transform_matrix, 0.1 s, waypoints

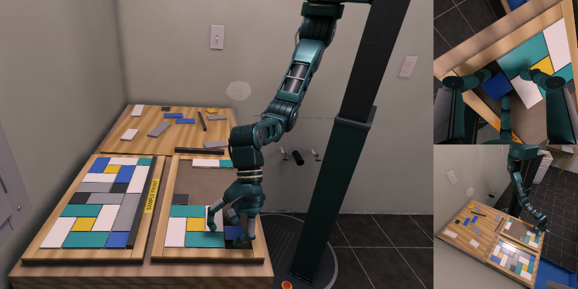R 57 582 44, 23 15 -96, 89 -44 14, 62, tips 0 -40 152, 33 19 152, -34 20 153. Base. Camera -156 1027 565, 45 -75 -49, -84 -54 6
matrix: 0.398 0.888 0.229 0.057 0.888 -0.436 0.147 0.582 0.231 0.144 -0.962 0.044; gripper: 0.062; thumb: 0.000 -0.040 0.152; index: 0.033 0.019 0.152; middle: -0.034 0.020 0.153
base: 0.000 0.000 0.000

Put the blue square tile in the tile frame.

matrix: 0.423 0.893 0.157 0.059 0.853 -0.450 0.263 0.583 0.305 0.022 -0.952 0.048; gripper: 0.061
